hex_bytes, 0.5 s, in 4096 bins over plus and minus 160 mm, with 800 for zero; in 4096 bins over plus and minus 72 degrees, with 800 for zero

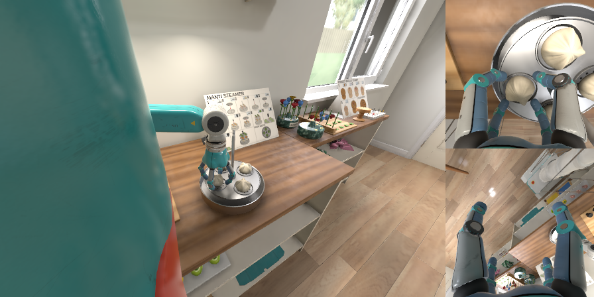R 328 -78 15, 0 100 0, -50 0 87, 126, tips 0 -73 123, 72 0 123, 0 72 123, -72 0 123. L -21 354 373, -1 100 1, 30 -1 95, 59, tips 0 37 123, 36 0 123, 0 -36 123, -36 0 123. Base. Head 60 32. Camera 427, 0 53 85, 100 0 0

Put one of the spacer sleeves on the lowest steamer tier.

8008008008008008000008008008008008008008008008008008008008FE7ED5EB800800808857800800800800800800800800800800800800800800800800800
